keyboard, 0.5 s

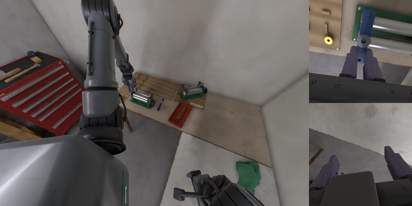R 154 511 -28, 0 100 0, 15 0 -99, 94. L -197 613 619, -1 100 0, 91 1 -42, 17. Base. Head 82 52. Camera 754, 0 79 61, 100 0 0

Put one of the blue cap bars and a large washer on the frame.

L> d1 f8 s1 x17
